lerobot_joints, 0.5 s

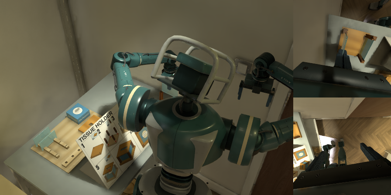R joints 114 56 -92 121 -70 98 -113, 361 -209 1132, 0 0 -100, 0 -100 0, 110. L joints 89 38 -107 77 94 -72 -66, 543 241 908, 0 -1 -100, -97 24 0, 2. Torso joints 442. Base. Camera -733 -196 2117, 66 30 -69, 39 -92 -3
{"right_j1.pos": 113.6, "right_j2.pos": 55.6, "right_j3.pos": -92.1, "right_j4.pos": 121.1, "right_j5.pos": -69.5, "right_j6.pos": 97.8, "right_j7.pos": -113.3, "right_grip.pos": 100, "left_j1.pos": 88.6, "left_j2.pos": 38.1, "left_j3.pos": -106.8, "left_j4.pos": 76.6, "left_j5.pos": 93.7, "left_j6.pos": -72.2, "left_j7.pos": -65.7, "left_grip.pos": 2, "t1.pos": 441.5, "forward.pos": 0.0, "left.pos": 0.0, "turn_left.pos": 0.0}

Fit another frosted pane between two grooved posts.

{"right_j1.pos": 113.6, "right_j2.pos": 55.6, "right_j3.pos": -92.1, "right_j4.pos": 121.1, "right_j5.pos": -69.5, "right_j6.pos": 97.8, "right_j7.pos": -113.3, "right_grip.pos": 100, "left_j1.pos": 87.9, "left_j2.pos": 37.9, "left_j3.pos": -106.8, "left_j4.pos": 76.0, "left_j5.pos": 93.4, "left_j6.pos": -71.7, "left_j7.pos": -66.0, "left_grip.pos": 0, "t1.pos": 441.5, "forward.pos": -0.2, "left.pos": 0.0, "turn_left.pos": 0.0}
